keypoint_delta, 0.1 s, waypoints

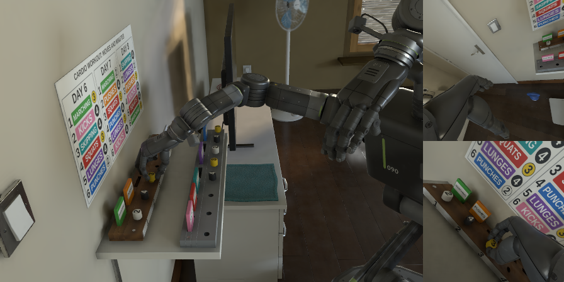R -212 594 952, -23 97 2, -96 -22 -20, 13, tips 15 33 124, 24 59 125, 5 62 125, -10 43 56, -22 42 51. L 224 322 596, 0 100 0, 85 0 52, 96, tips 15 12 123, 21 -106 124, 4 -106 125, -13 -107 122, -28 -104 102. Base. Camera 1501, -3 46 89, 100 7 0

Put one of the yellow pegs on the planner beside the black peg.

R493501500496499496521506501t500510496i500496498m500494498r500500500l501499501 L500500500 B500500500
